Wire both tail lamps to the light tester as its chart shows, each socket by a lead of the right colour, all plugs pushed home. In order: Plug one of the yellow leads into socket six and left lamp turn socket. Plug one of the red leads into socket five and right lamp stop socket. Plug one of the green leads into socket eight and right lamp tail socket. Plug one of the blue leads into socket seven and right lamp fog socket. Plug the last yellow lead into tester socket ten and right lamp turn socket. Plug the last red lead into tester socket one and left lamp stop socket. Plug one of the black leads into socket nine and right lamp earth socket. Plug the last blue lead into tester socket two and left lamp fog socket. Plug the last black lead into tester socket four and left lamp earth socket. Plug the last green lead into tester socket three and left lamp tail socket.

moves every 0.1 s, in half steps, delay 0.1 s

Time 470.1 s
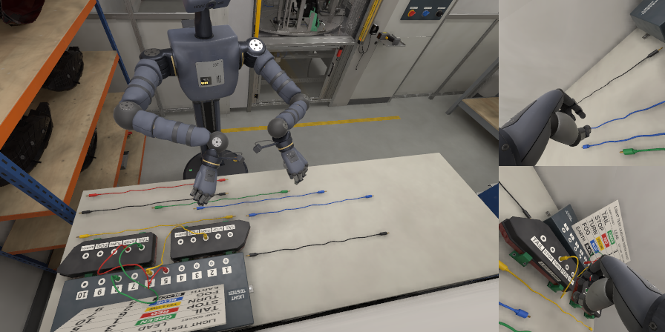C553 R468684346453587485514491401007t515531624i515562626m506543574r490540566l479539560e409630395 L559683372530595498458515590006t515469624i515438625m506457574r490460566l479461559e572660465

R495530524499500523500 L564530518516510470500
R495532524499500523500 L564532518516510470500
R497532523499500523500 L564532520516508470500
R497532523499498523500 L565534522516508470500e519494522
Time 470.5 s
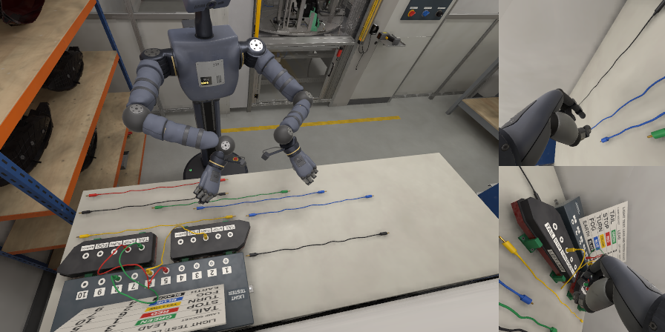C553 R467690351439578484516492402007t515531624i515562626m506543574r490540566l479539560e415633395 L575690376552585506468512594006t515469624i515438625m506457574r490460566l479461559e576660469

R495530522499500523500 L567532522516510470500
R495532522499500521500 L564532520516510470500
R497536521500500518500e526514506 L557538518514508472500
R496540517500500516500 L549542515511506477500
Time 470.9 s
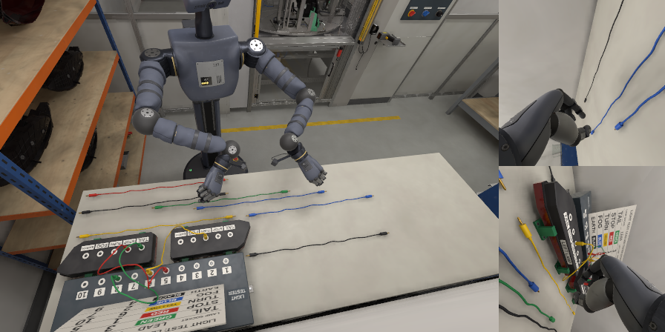C553 R466697356427566484517495402007t515531624i515562626m506543574r490540566l479539560e421638396 L590697381571570512477507597006t515469624i515438625m506457574r490460566l479461559e579659474

R496548511499500513500 L535546510509504484500
R497552507500500508500 L520550508504504491500
R499542504 L507542503501502496500
R500528502 L500528500
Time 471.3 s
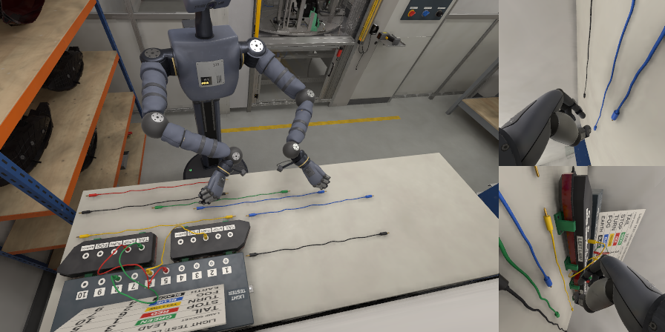C553 R465706359421559484518496402007t515531624i515562626m506543574r490540566l479539560e426643398 L599706384580559513481504598006t515469624i515438625m506457574r490460566l479461559e579662477

R500514500 L498514500
hold
hold
hold
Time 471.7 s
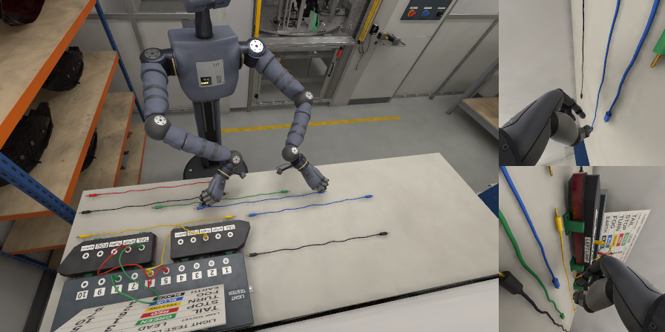C553 R465710359421559483518496402007t515531624i515562626m506543574r490540566l479539560e427646398 L599710384580559513481504598006t515469624i515438625m506457574r490460566l479461559e578664476

R500514500 L498512499
R500530500500498500500 L498528499
R498542500 L498544499
R498548499e510522508 L500550498e486514493
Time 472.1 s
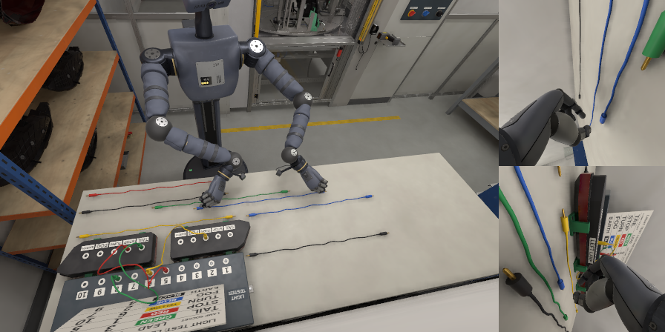C553 R465715359421559483518496402007t515531624i515562626m506543574r490540566l479539560e428648399 L599715383580559513481504598006t515469624i515438625m506457574r490460566l479461559e577665476

R500546500 L498544499
R500536500 L500534500
R500524500 L498526500
R500514500 L500514502
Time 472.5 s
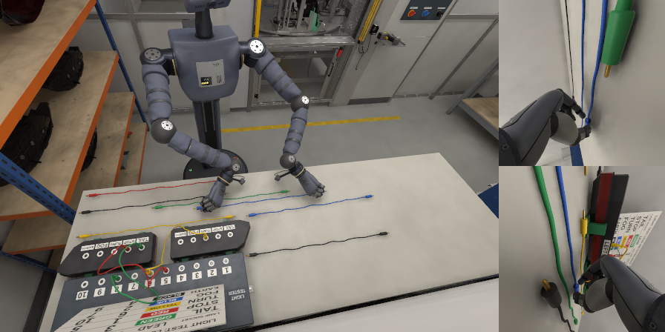C553 R465724359421558483518496402007t515531624i515562626m506543574r490540566l479539560e430653401 L598724383580559513481504598006t515469624i515438625m506457574r490460566l479461559e575669475

R500506500 L500506500
hold
Rt502501501
Rt502503501i501495500 Lt502497500i500503500
Rt502505500i501494500 Lt502496500i501504500
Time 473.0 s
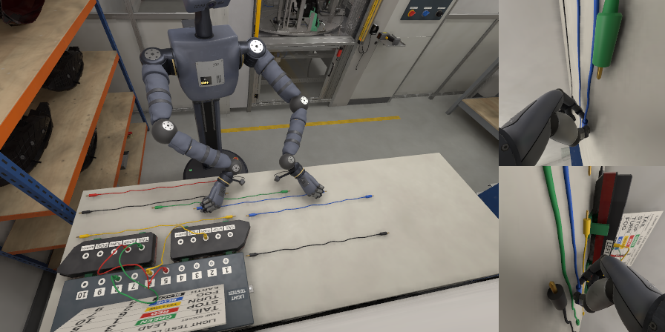C553 R465724359421559483519496402006t513531624i515562626m506543574r490540566l479539560e430654401 L598725383580558513481504598006t513468624i515438625m506457574r490460566l479461559e574669474

Rt502507500i501493500 Li501505500
Rt501507499i501492499 Lt502496500i501506500
Rt501504499i501494498 Lt501496500
Rt502508497i502489496m500500498r500501498l500500499 L502504501t501498499i500504498
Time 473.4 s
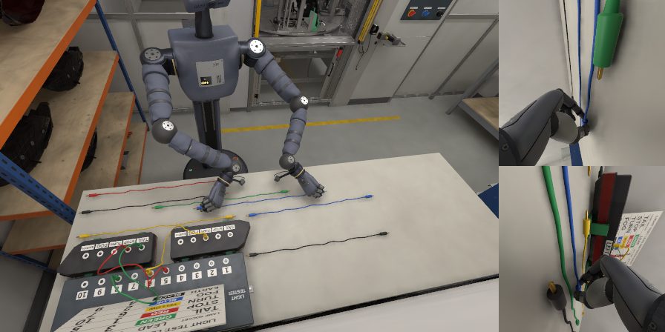C553 R465724359421559483519496402001t514535625i515559627m506543574r490540566l479539560e430654401 L598724383580558513481504598002t514465624i516440626m506457574r490460566l479461559e574669474

Rt503513495i503484494m500500497r500500497l501500497 Lt502493498i502509497m500500498r500500498l500500499
Ri503484494m500500497r500500497 Lt502489496i502513495m501500497r500500497l500500497
Rt502513496i503484494m500500497r500500497l501501497 Lt502488496i502513495r500500497
Rm500500497r500500497 Lt502488496i502514495m500500497r500500497l501500497
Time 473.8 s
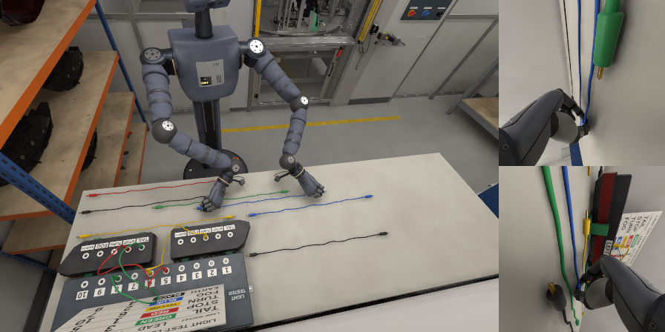C553 R465724359421559482519496402000t514536624i516558626m506544571r490540564l479539557e430654401 L598724383580558513481504598000t514464624i516441626m506457573r490460564l479461558e574669474

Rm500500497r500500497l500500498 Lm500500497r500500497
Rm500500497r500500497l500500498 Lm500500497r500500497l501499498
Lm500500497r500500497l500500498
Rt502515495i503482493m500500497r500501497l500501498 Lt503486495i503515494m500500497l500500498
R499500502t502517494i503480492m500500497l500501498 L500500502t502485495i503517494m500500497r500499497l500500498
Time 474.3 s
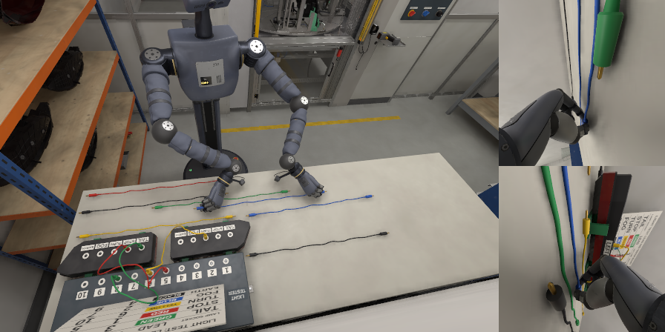C553 R465724359421559482519496402000t514536624i516558626m506544567r490540559l479540554e430654401 L598724383580558513481504598000t514464624i516442625m507456568r490460560l479460554e574669475

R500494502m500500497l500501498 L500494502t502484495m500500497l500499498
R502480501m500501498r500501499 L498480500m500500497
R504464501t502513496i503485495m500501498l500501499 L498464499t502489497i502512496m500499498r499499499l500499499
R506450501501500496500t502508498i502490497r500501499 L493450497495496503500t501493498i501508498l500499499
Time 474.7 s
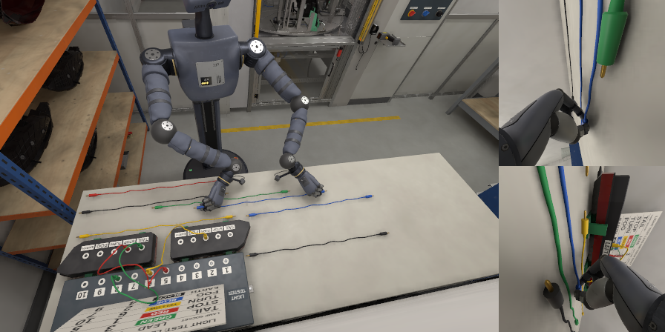C553 R465723359421559483519496402000t514536624i516557626m506544564r490541557l478541551e430653401 L598723383580559513481504598000t514464624i516442626m507456564r490459557l479459552e575669475

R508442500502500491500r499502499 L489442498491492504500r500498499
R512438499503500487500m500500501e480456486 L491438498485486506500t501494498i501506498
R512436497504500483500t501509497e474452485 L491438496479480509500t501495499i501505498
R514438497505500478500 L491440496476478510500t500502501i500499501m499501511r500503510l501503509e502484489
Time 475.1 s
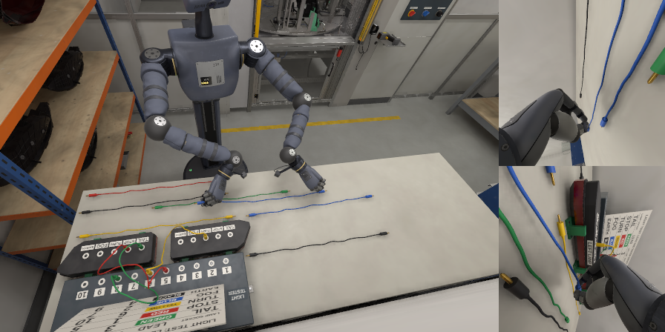C553 R467711359425564483519496402002t514535625i516558626m506545563r490543556l478542551e426645398 L596711383577562513475510596000t515460623i517448624m507455563r490457556l478458551e577666475

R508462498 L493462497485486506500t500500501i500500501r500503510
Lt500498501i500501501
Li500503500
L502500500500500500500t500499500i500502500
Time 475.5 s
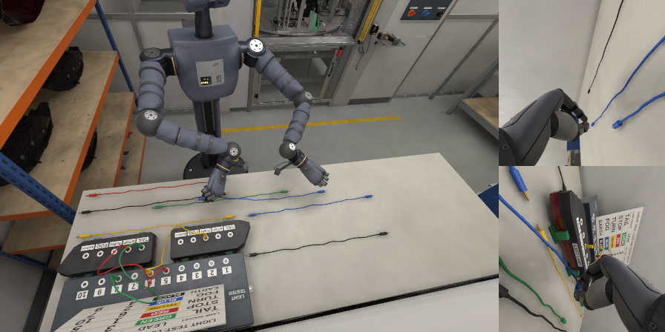C553 R469703359431571485518497402001t514535624i516558626m506545564r489543556l478542551e422640397 L595703382573567514465519592000t515460624i517447626m506457574r490460566l479462559e577664474

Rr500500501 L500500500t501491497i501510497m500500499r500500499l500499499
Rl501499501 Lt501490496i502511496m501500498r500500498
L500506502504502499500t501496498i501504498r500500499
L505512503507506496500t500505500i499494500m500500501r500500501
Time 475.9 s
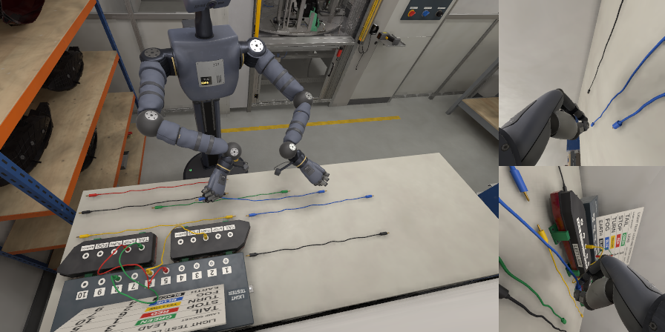C553 R469703358431571485518497402001t514535624i516558626m506545564r490543557l478542551e422640397 L595703382573567514465519592000t515459624i517449626m506456573r490460565l479461559e577664474

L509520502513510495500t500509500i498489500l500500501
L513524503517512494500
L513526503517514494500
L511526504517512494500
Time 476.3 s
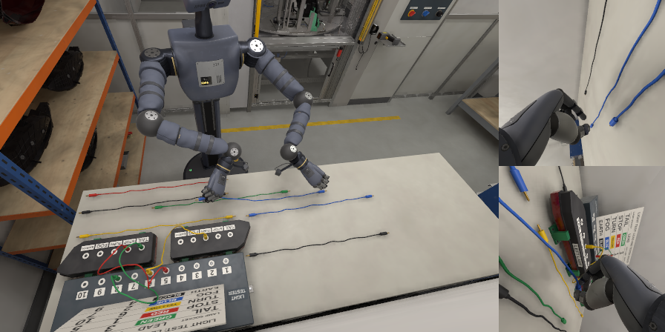C553 R469703358431571485518497402001t514535624i516558626m506545564r490543557l479541552e422640397 L597707383576563515471512595003t515466624i516440625m506456574r490460566l479461559e577664475

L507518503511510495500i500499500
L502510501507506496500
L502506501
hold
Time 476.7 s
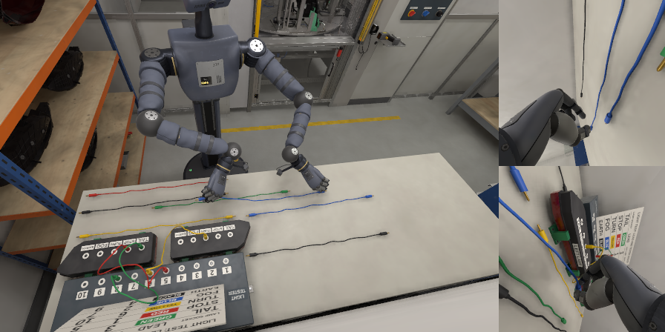C553 R469703358431571485518497402001t514535624i516558626m506545564r490543557l479541552e423640397 L599711383580559515479504598006t515468624i516439625m506456574r490460566l479461560e578664475

hold
L499512502
L497528503
L496542501
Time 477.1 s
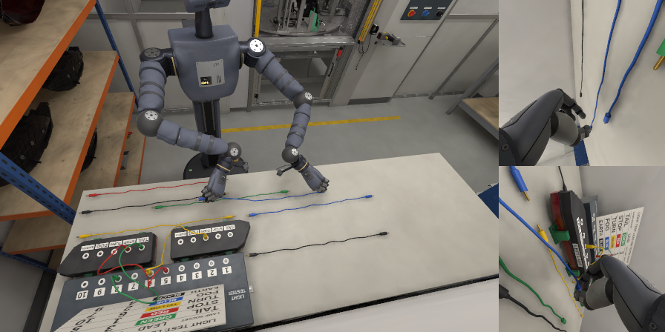C553 R469703358431571485518497402001t514535624i516558626m506545564r490543557l479541552e423640397 L599712383580558515479503598006t515468624i516438625m506456574r490460566l479461560e577664475

L498548500
L500546502
L500536500
L500524502
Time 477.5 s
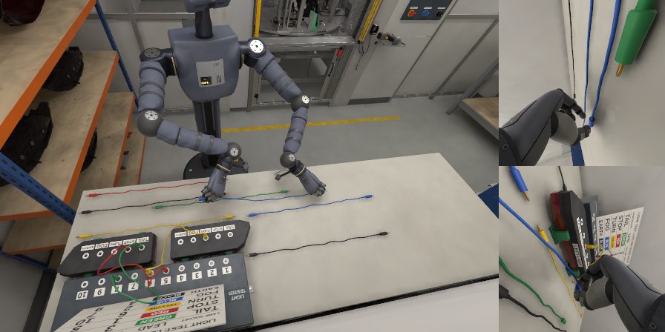C553 R469703358431571485518497402001t514535624i516558626m506545564r490543557l479541552e423640397 L599722384580558515479503598006t515468624i516438625m506456574r490460566l479461560e574669474

L498514500
hold
L498506500500502502500
Lt502501501
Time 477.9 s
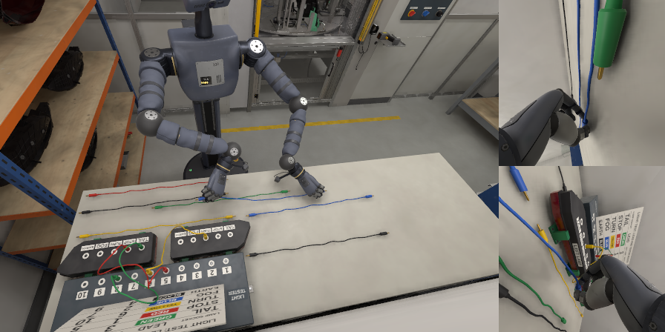C553 R469703359431571485518497402001t514535624i516558626m506545564r490543557l479541552e423640397 L599725384580558515479504598006t513468624i515438625m506456574r490460566l479461560e573670474

Lt502496500i501504500
hold
Lt502495500i501505500
Lt501496500i501506500
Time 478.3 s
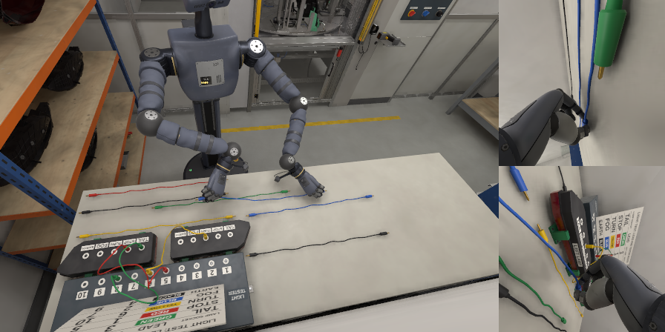C553 R469703359431571485518497402001t514535624i516558626m506545564r490543557l479541552e423640397 L599725384580558515479504598003t514466624i515439626m506456574r490460566l479461560e573670474

Lt501500500i500504499
Lt502495498i501507497l500500499
Lt502490497i502511496m500500497r500500497l500500497
Lt502487496i502514495l501500497
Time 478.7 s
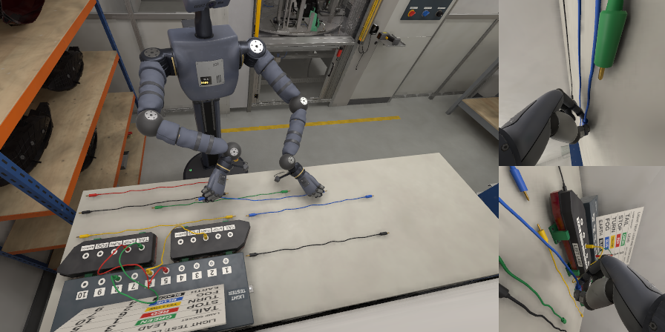C553 R469703359431571485518497402001t514535624i516558626m506545564r490543557l479541552e423640397 L599724383580558514479504598002t514465624i515440626m506456574r490460566l479461559e573670474

Lm500500497r500500497
Li502514495m500500497r500500497l501499498
Lm500500497l500500498
Lm500500497r500500497l500500498
Lm500500497r500500497l500500498
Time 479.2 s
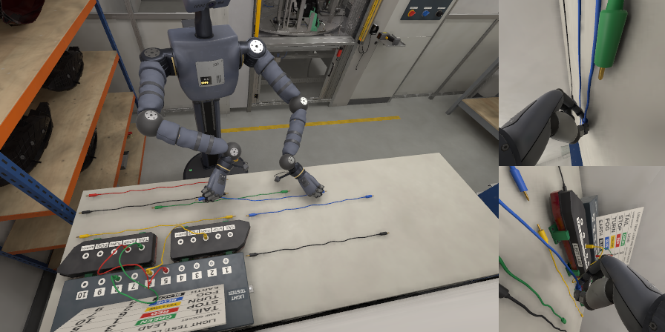C553 R469703359431571485518497402001t514535624i516558626m506545564r490543557l479541552e423640397 L599724383580558514479504598000t514463624i516441626m506456569r490460561l479460555e573670474

L500504502t502486495i503518494m500500497l500499498
L500500502t502485495i503518493m500500497r500499498l500499498e504492499
L499490502i503519493m500500497l500499498
R500498500 L496474501m500500497r499499498
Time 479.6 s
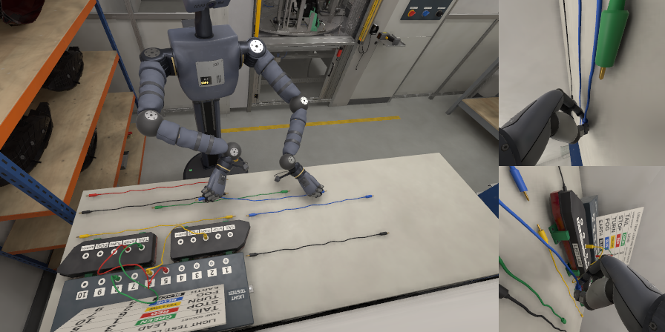C553 R469703358431571485518497402001t514535624i516558626m506545564r490543557l479541552e423640397 L599724383580559515480503598000t514464624i516442626m506456565r491460558l479459552e574669474

R502494500500500498500 L496456499496496501500t502489497i502512496m500499498r499499499l500499499
R504488499501500494500 L491444498492492502500t502493498i502508498
R508480500502500491500 L491440498487488505500i501508498r500498499
R510472500504500489500 L491438496481484508500
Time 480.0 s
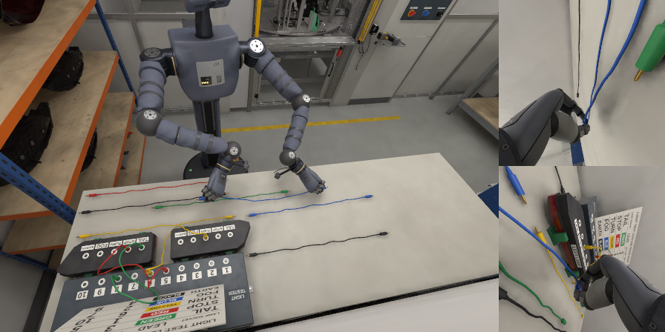C553 R470701358433573485518496402001t514535624i516558626m506545564r490543557l479541552e422639396 L597715383578560515476507597001t514465624i516442626m506455563r490459557l478458551e575667475

R514466497503500485500 L491438496478480509500i501508497r500499500
R516462496502500483500 L491436496476476510500e502484489
R514462497505500485500 L491436496473476508500
R514462497505500485500 L491436496473476508500
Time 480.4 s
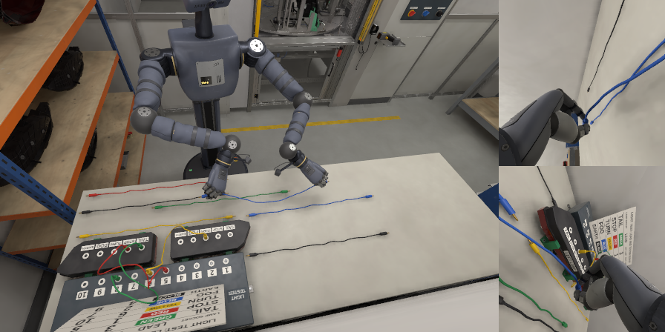C553 R474694358442580487518497402001t514535624i516558626m506545564r490543557l479541552e419636396 L595701382571569515460522589002t515465624i516442626m506455563r490457556l478458551e576664474

R516462496502500483500 L491440496476478510500
R516462498502500483500 L491438496476478510500
R518458498504500483500e489480498 L489438496476476510500
R521454495505500478500e487474497 L487438497475476508500
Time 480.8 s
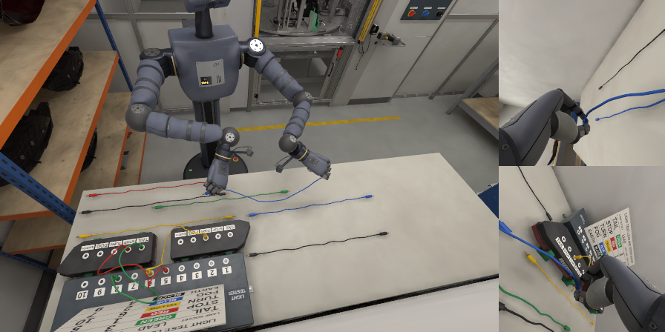C553 R477686357452587489518497402001t514535624i516558626m506545564r490543557l479541552e416633395 L593688381563577513443534575001t515465624i516442626m506455563r490457556l478458551e576662471

R523448495505500476500e487480499 L487440495475478508500
R525444494506500474500e485486499 L484440493474478510500
R529440493506498472500e492480500 L484440493474476510500
R529440493506500472500e492482500 L482442494476476510500e485480473
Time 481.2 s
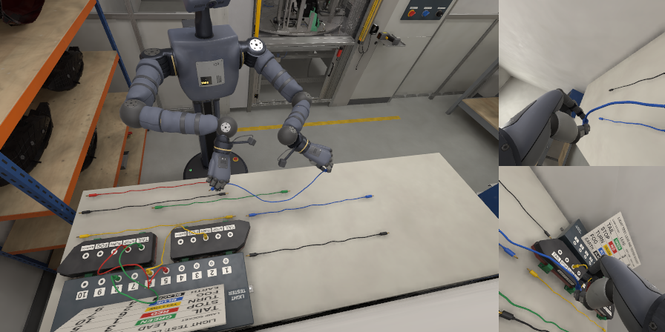C553 R484674356470595493517498402001t514535624i516558626m506545564r490543557l479541552e414628395 L589674380555583507429542556001t515465624i516442626m506455563r490457556l478458551e573659466

R528442496506500474500t502509498 L485442495477478507500
R527446494504500474500 L485442495477480507500
R521458495503500479500 L487458497481482506500t500491497i501509497
R516468496503500485500 L491468498487488505500i501508498
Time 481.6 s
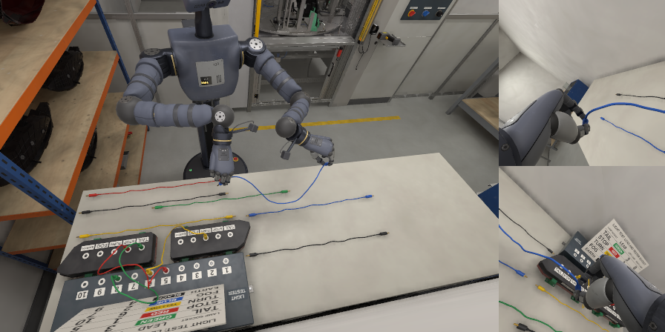C553 R491662355489599496517498401002t515535625i516558626m506545564r490543557l479541552e412625395 L585662379549587500418545535001t515465624i516442626m506455563r490457556l478458551e570655461

R508482500502500491500 L496484499493494504500m500501501
R504492501 L498494499t501492498
L500498500
R500500500
